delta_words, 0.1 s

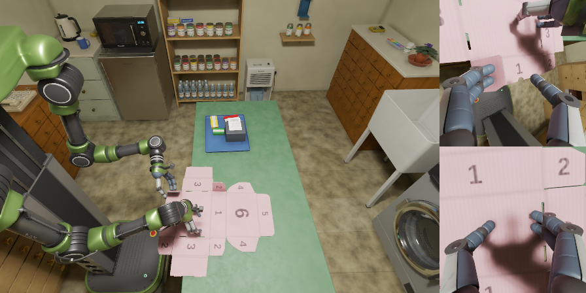R -113 1008 437, 38 92 -6, -3 -5 -100, 60, tips 0 -39 145, 12 38 147, -12 38 146. L -258 953 570, 35 76 -55, -26 -48 -84, 60, tips 0 39 145, 12 -38 146, -12 -40 147. Base. Camera 1870, -1 74 67, 100 1 0

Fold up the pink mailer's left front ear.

R down 8 tipaway 0 open 3t500497501i500500500m500497501 L left 1 down 28 near 32 tipaway 0 close 1t500500500i500501500m500502500
